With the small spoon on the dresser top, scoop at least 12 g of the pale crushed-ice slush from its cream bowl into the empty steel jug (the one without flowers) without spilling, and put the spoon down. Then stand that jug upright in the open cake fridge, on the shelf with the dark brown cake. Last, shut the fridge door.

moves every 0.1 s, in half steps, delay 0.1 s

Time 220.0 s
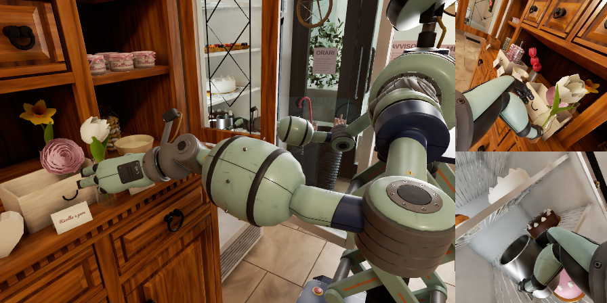C522 R492599570405530505505500600071t515505624i520590625m504591625r487592622e620603527 L437563380444542571579501561058t515490625i524417625m506417625r490460566e556554316

R452502536500504500500
R459502529
R474502519
R487500512502502499500
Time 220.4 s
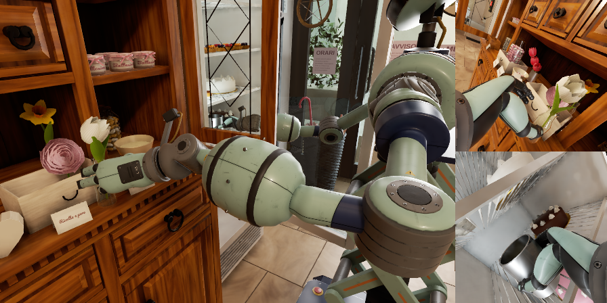C522 R481601578405529507507500600071t515505624i520590625m504591625r487592622e607593527 L437563380444542571579501561058t515490625i524417625m506417625r490460566e556554316

R496498505
hold
hold
hold
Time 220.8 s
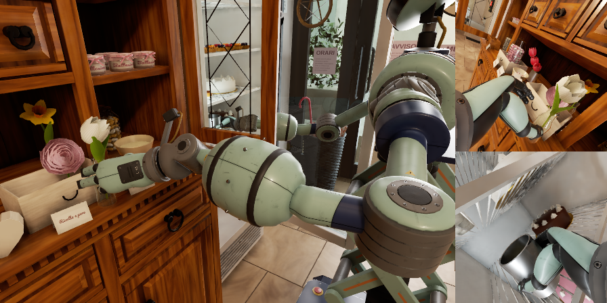C522 R479601579405530507508499600071t515505624i520590625m504591625r487592622e604590526 L437563380444542571579501561058t515490625i524417625m506417625r490460566e556554316

R506498498
R506502498
R506504498
R508504497
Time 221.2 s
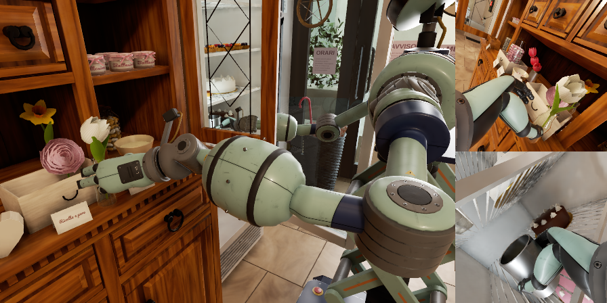C522 R479602579405530507508499600071t515505624i520590625m504591625r487592622e603590526 L437563380444542571579501561058t515490625i524417625m506417625r490460566e556554316

R508504497
R508506497
R506492498
R506492498 L503498498
